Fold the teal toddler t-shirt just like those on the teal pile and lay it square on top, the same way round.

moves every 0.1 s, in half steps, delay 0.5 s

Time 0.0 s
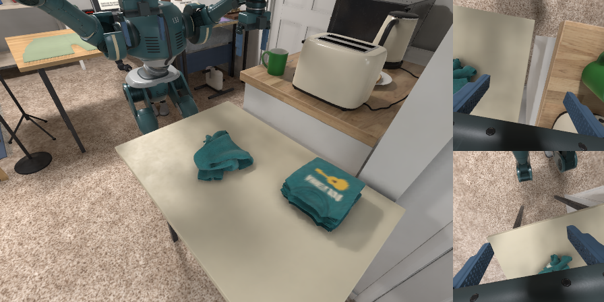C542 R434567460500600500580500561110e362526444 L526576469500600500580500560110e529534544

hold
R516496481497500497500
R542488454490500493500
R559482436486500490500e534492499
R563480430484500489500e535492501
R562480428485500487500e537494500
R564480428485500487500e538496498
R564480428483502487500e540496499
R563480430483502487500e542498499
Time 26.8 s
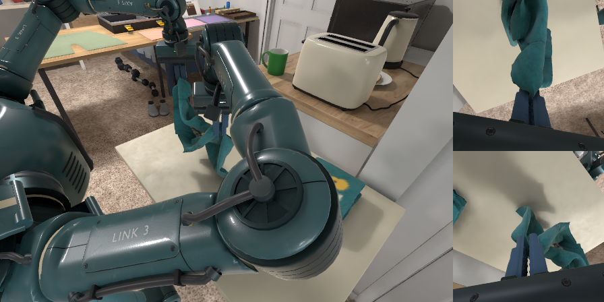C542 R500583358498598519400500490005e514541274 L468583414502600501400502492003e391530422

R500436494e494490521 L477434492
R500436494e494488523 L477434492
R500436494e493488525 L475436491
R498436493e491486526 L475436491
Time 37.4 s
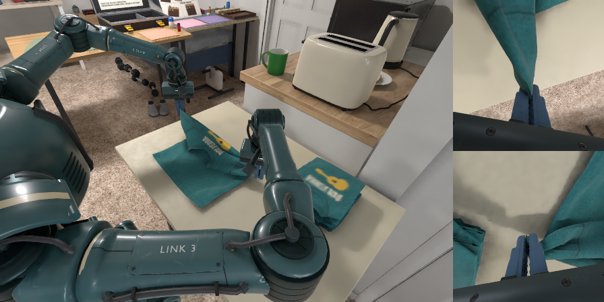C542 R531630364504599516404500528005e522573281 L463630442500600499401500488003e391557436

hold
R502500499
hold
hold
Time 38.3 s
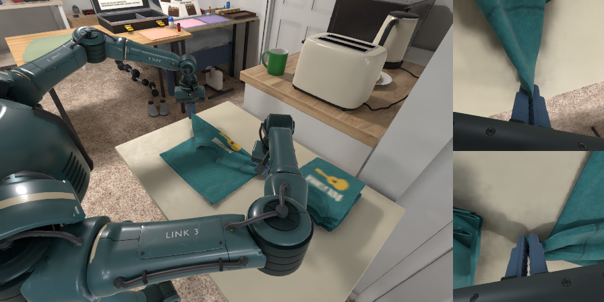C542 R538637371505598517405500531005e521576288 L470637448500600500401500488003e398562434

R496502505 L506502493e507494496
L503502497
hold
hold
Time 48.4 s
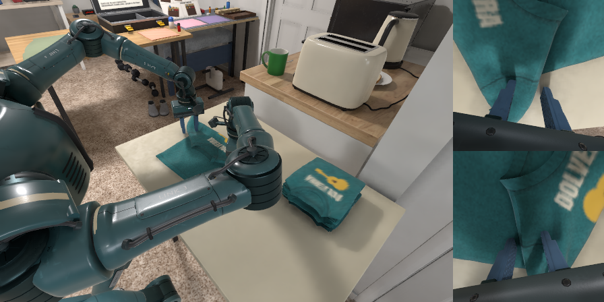C542 R513639384500600501524499597037e515570310 L470639428500600500405500468038e400557432

hold
R500500500499500502492 L500504500499500502494
hold
L498504499
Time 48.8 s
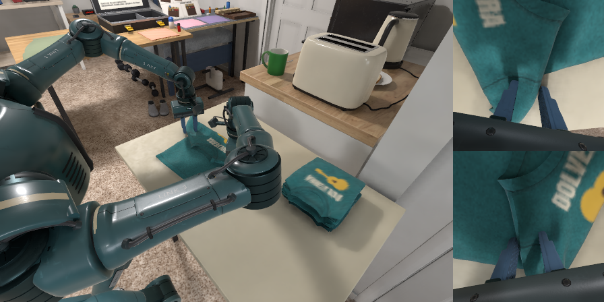C542 R513639384500600500524500597030e515570310 L470639428501600500405501468028e399557433

hold
R502502501500500500492 L498504499499500502492
hold
hold
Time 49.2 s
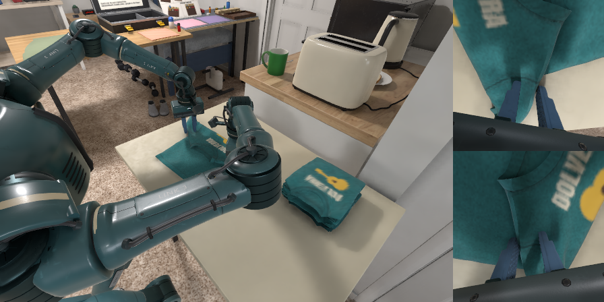C542 R513639384500600500524500597024e515570310 L470639428501600500405501468022e400557433

hold
R501502498500500500494 L498504499500500500494
hold
hold
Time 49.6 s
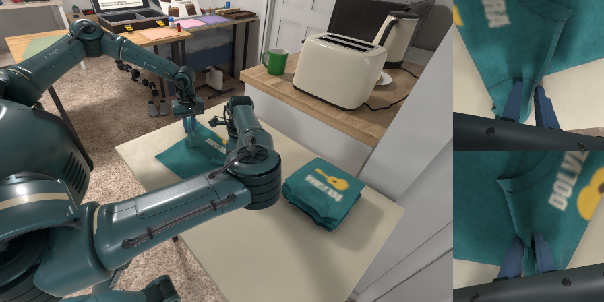C542 R513639384499600500524500597015e515571310 L470639428500600500405500468015e400557432

hold
R500500500498500499495 L498504501499500502495
hold
hold
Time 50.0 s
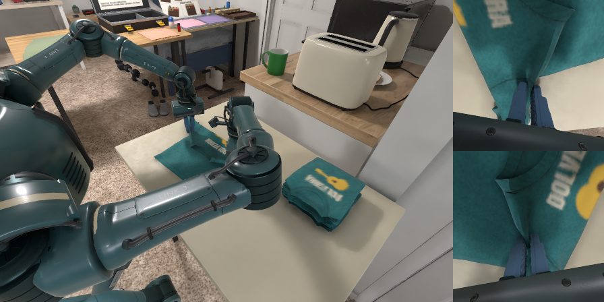C542 R513639384499600501524500597008e515571310 L470639428501600500405501468008e399557433

hold
hold
L500504500500500500490
hold
hold
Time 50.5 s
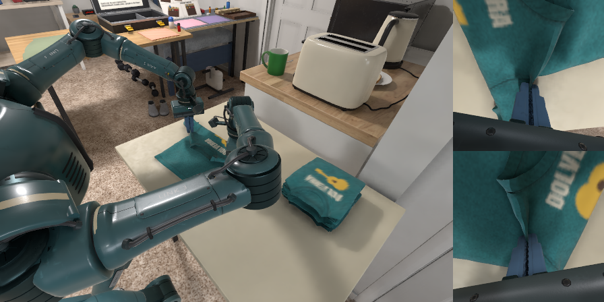C542 R513639384500600500524500597003e515570310 L470639428500600500405500468002e399557433

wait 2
R503486503 L501486502
R505470504500502500500 L503470505501502502500
R505462505 L505458505
R505462505 L505458505
R505462505 L505460505
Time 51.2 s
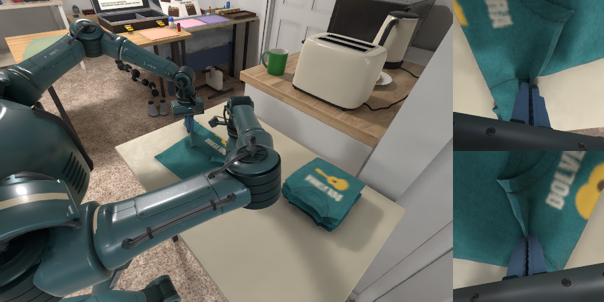C542 R513639384500600500524500597003e515570310 L470640428501600500405501468002e399557433

R505464504 L505464505
R503476503 L503476503
hold
R500500500
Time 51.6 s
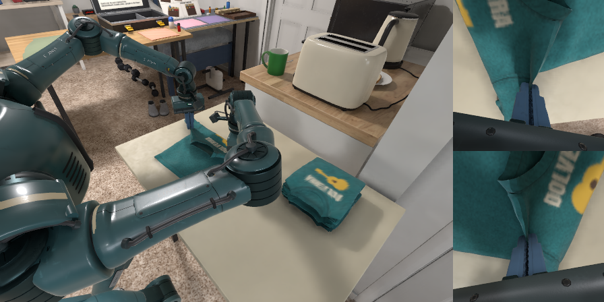C542 R514633385500600500525500597003e514567310 L471633429500600500405500469002e399554432

hold
hold
hold
hold
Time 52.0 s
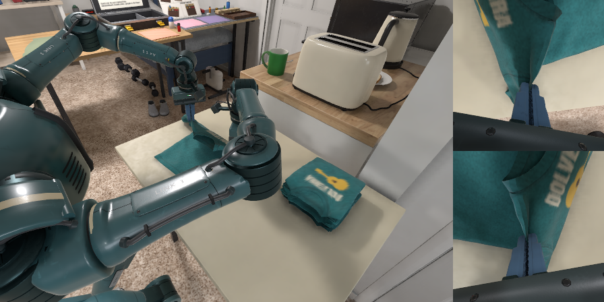C542 R514626385500600500525500597003e514565311 L472627430500600500405500469002e399553431

hold
hold
hold
hold
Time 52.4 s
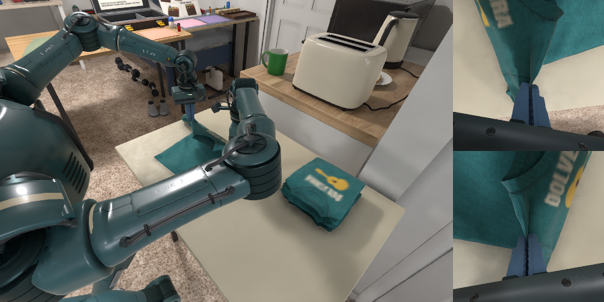C542 R514627385500600500525500597003e514565311 L472627430500600500405500469002e399553431

hold
R495474495502508501500 L497472495498494499500
R493446490503514503500 L494446490496490499500
R489430487503516505500 L491432487494488498500
R489434487501516504500 L491436487494488498500e481468495
R489434489501516504500 L493438490494490498500e483468493
R489434487501516504500 L493436488496490499500
R491436487501516504500 L493436488496488499500
R491434487503516505500 L493436488497488497500
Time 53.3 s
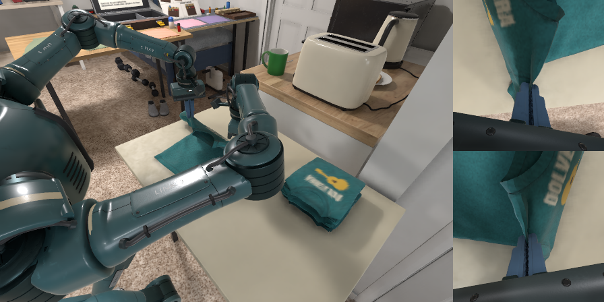C542 R513619384499600502531499595003e514561308 L471620429500600499407500464002e396549431

R489434487503516505500 L493436490495488496500
R487434486501516504500 L491436487494488498500
R479436478501514504500 L485436479496490499500
R471436469501514502500e496464470 L476438468496492499500e472468488
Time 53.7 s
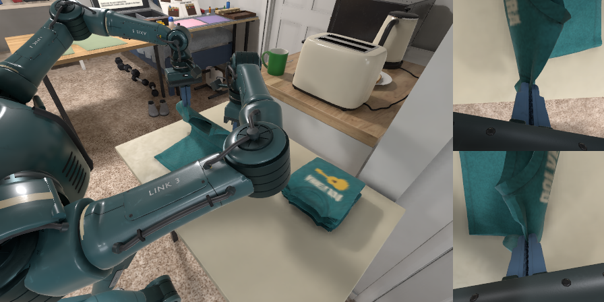C542 R511605381496600503542499591003e514555304 L469606426502600495410500457002e393543430

R467436464503514503500e495464465 L469438462496494499500
R467436464501512502500 L469438462497494497500
R468436464501512504500 L470438465497494497500
R467434464503512505500 L470436465496494499500
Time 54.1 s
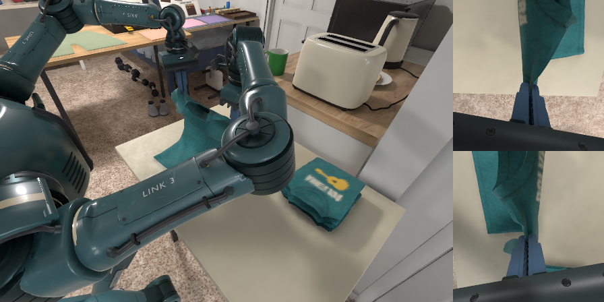C542 R508591378493600505552500585003e513549301 L468592423505600492414500449002e389538428

R467434464503512503500 L469436462496494499500
R467436464501512502500 L471438463496494499500
R467436464501514504500 L470438465496494499500e474474482
R467434464503514505500 L471438463496494499500
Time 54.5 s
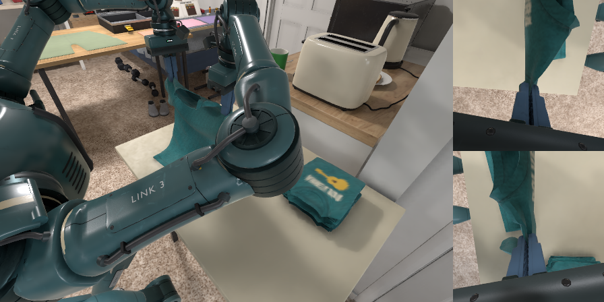C542 R501578371492599507560499580003e512542294 L461579416507599490417500445002e381532426

R467434464503512503500 L469438462497494497500
R467440464501510502500e482470474 L469442462497494497500
R461462462499508502500 L463462463498496499500
R456488459 L456488459
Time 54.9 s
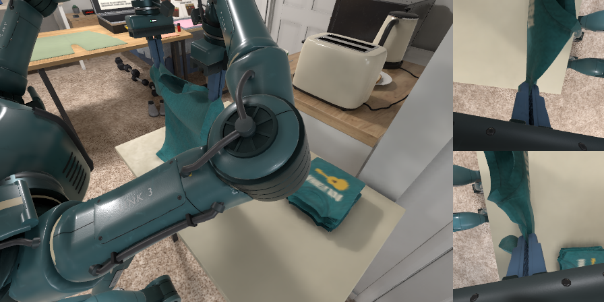C542 R494564363490599510567499574003e510536288 L455565408509599488419500441002e376527423

R453500460 L452500457e460496495
R451500459 L452500457e458496493
R450498457 L452500457
R452498457 L454500458
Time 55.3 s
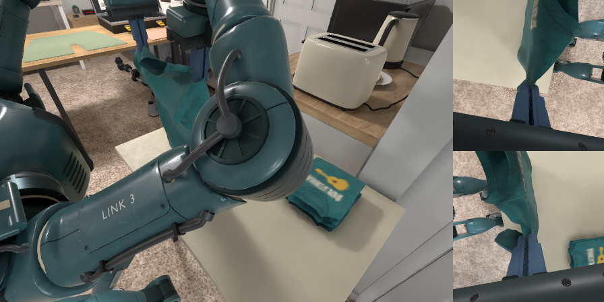C542 R487551355489599513573499568003e507531282 L448553400511598486422500438002e370523420

R453500460 L454500458
R455504460e493494471 L453504460
R464524467e500502471 L463526469
R473548478e509514475 L473548476e484524519
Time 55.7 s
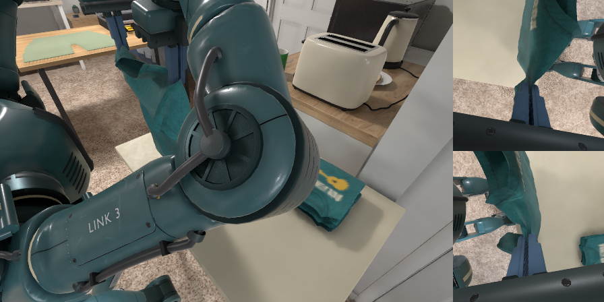C542 R476550346489599513574499567003e506530276 L438552391511598486422500438002e362523419

R480562484499498502500e514520481 L482560483
R480562484e512518480 L482562483
R478562481 L480562482
R482558483 L480558482
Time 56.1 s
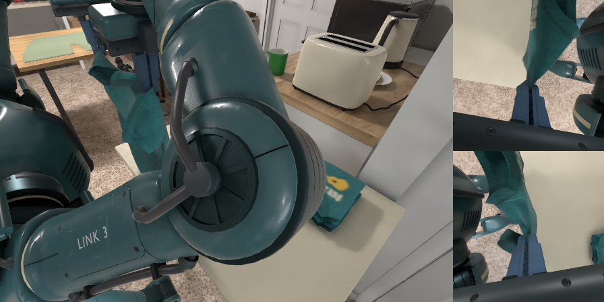C542 R467551337489599513574499567003e505529270 L428553383511598486422500437002e355524419

R491536489 L488536490
L497512497
R498500499
L500500500
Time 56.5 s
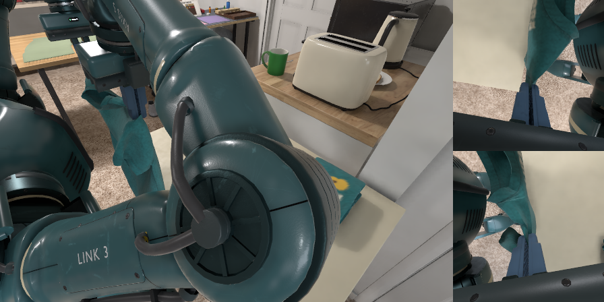C542 R462564334489599513574500568003e508533267 L423566379510599486422500438002e353529423

R500500500
hold
hold
hold
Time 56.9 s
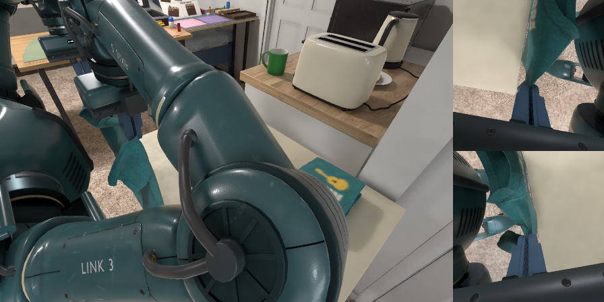C542 R460570332488599513574500568003e509534265 L421573377510598486422499438002e352530424

hold
hold
hold
R500522500 L500522500
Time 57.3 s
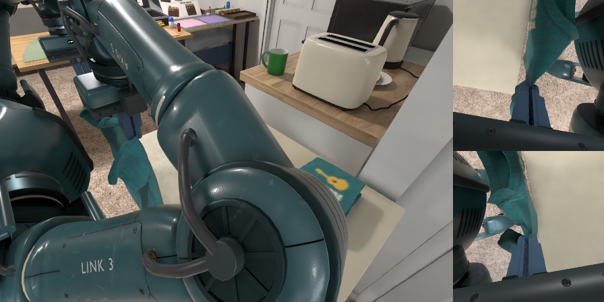C542 R460570332488599513574500568003e509534266 L421573377510598486422499438002e352530424

R500546500 L500546500
R499556502 L500558500
R499556502 L500556500
R500556500e507514496 L500556500e500512508
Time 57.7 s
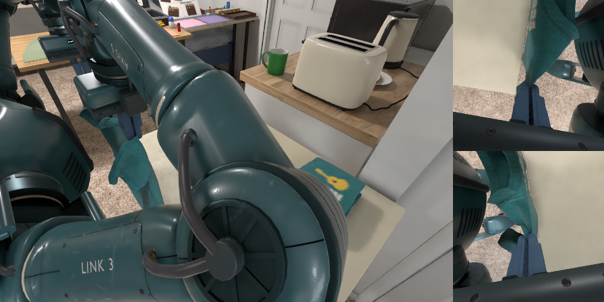C542 R460570332488599513574500568003e509534266 L421573377510598486422499438002e352530424

R500556500 L500556500501500498500e500510506
R498554499 L500556500
R498554501 L500554500
R499556502 L502556501
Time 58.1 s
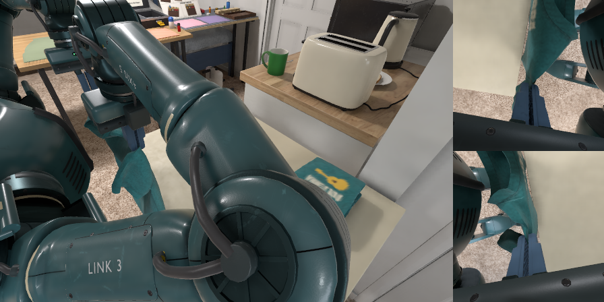C542 R460579332488599512574500568003e511538266 L421582377510599486422499438002e352534427

R502554501 L501554502
R510548507501502498500 L508548508502498501500
R517544515501504498500 L515540514502496501500e522500502
R522542519499504498500 L518538517503496503500
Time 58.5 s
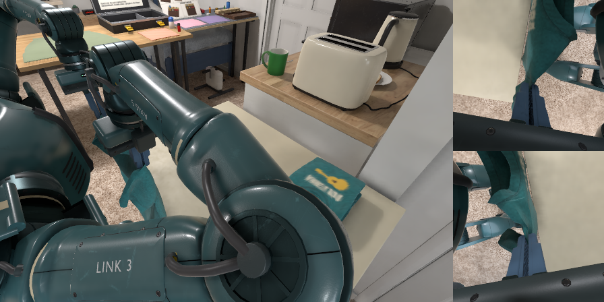C542 R459591332488599512574500568003e513541266 L421594377511598486422500438002e354536429

R522540517499504498500 L520536518504496501500
R522538517499504498500 L520536518502496501500
R522538519499504498500 L518536517502494501500
R522540519499504498500e503510518 L518536517501494502500
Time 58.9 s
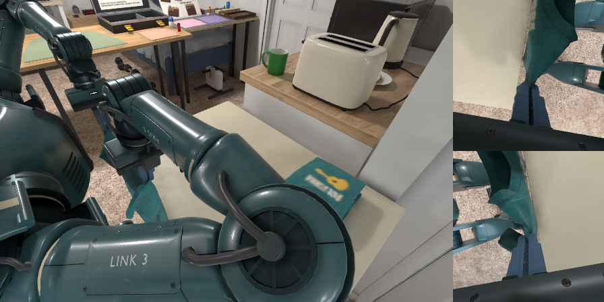C542 R461602333489599513574500567003e515546269 L422605378511599487422500437002e358538431

R522540517497504497500 L518536517503496503500
R524538517499504498500 L520536518
R524538519499504498500 L519536520502496501500
R527532522499506498500 L523530523501494502500
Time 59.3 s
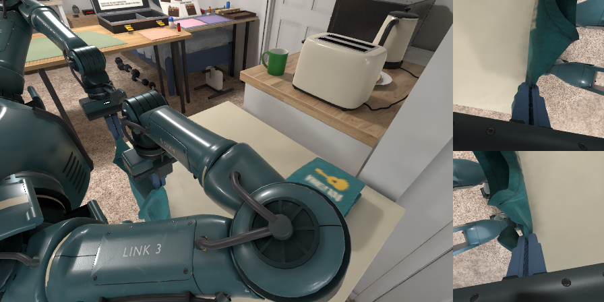C542 R465611337491599512576500565003e517550272 L426613382510599489424500435002e363539432

R532524526497508497500 L528522526503492503500e529500500
R534520528497508497500 L532518528504492501500e528498497
R534520528497508497500 L531518529504492501500
R536522529497508497500 L531518529503492503500
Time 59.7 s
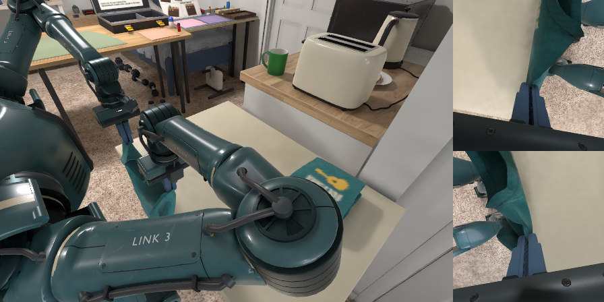C542 R470619341492599510578500563003e518553276 L430621385508599490426500433002e369542433

R536522529497508497500 L531518529503492503500
R536520529499508498500 L531518529503492503500
R534520528499508498500 L529518529503492503500
R534522528497508497500e500506523 L529518529503492503500
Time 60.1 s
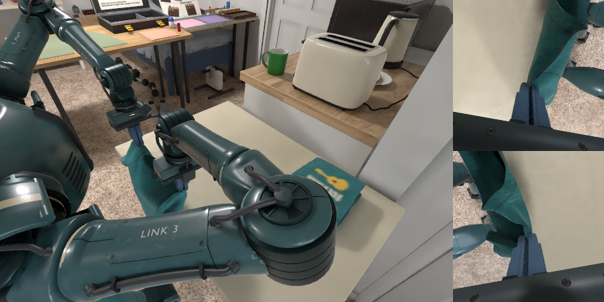C542 R477625346494600508581500559003e519555280 L436626391507599493429500429002e375542433

R536520529497506497500e497502526 L531518529501492502500
R539512532499506498500 L536512535502494501500
R544506537 L541506538502496501500
R546504538498504499500 L545502540502496501500e528506495
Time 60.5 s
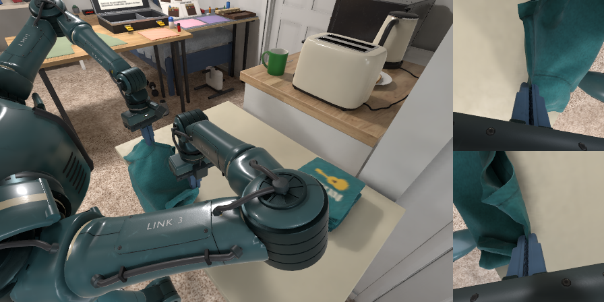C542 R484629352496600506584500554003e519558284 L443630397505600495434500425002e381544434

R546504538 L545504540e531506494
R545502540499504498500 L544504541502498501500
R547502540499504498500 L544504541501496502500
R545502540499504498500 L544502541501496502500
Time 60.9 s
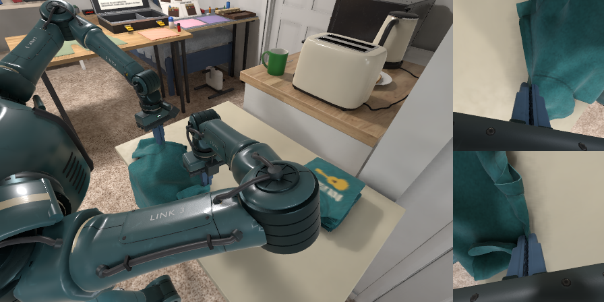C542 R492633359498600504587500550003e519559289 L450633404504600497437500422002e386547433

R546504538 L545502540502496501500
R546504538499504498500 L543502541502496501500
R547504538 L544504541502496501500
R546504538498504499500 L544504541502496501500
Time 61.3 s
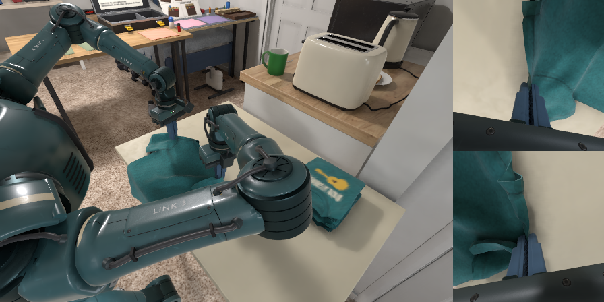C542 R502633367498600503588500548003e518561295 L460634412503600498439500421002e393549432

R546502538498504499500 L545504540504496501500
R545502540499504498500 L543504539
R542502537 L541502538501498502500
R527502522 L525502523
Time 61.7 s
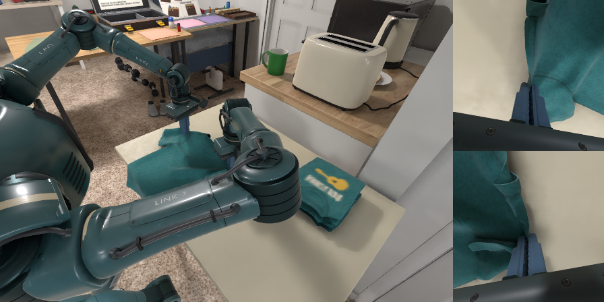C542 R512634375499600502589500546003e517563302 L470634421501600498441500419002e400553431

L510500509
hold
L499498502501498498500
R500500500498502499500
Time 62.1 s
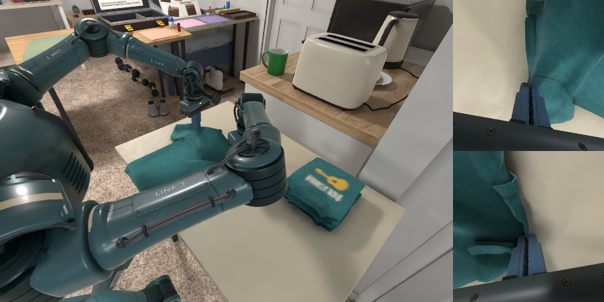C542 R522635384500600500590500543003e514567311 L480635429500600500443500418002e408558428

hold
hold
hold
hold
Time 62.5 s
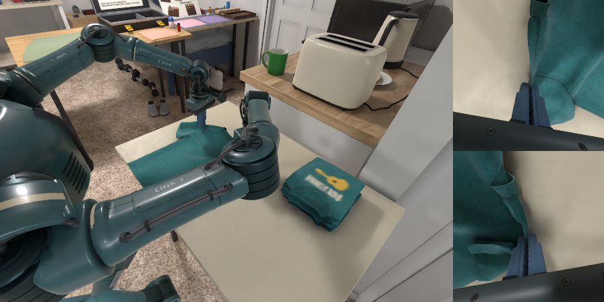C542 R524635385500600501590500543003e513567312 L482635431500600500443500418002e409559428

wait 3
R502500501 L500502500
R509504507500502500500 L507506506502498501500
R515508513 L513508512501496502500
R520510516500504500500 L517510515499496502500
R520510516500506500500 L517510513500496500500
R520510518 L517510513501496498500
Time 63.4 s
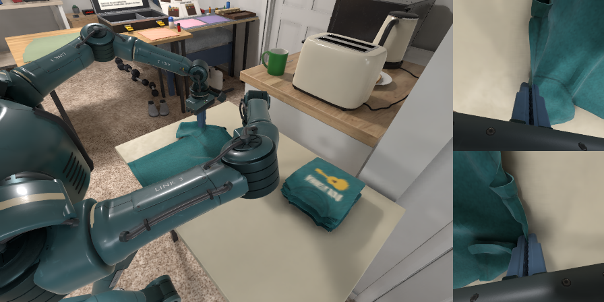C542 R524635386500600500590500543003e513567312 L482635431500600500444500417002e409559428

R519508516501504498500 L517510513500496500500
R512506510 L510508509500496500500
hold
R500500500500500500500
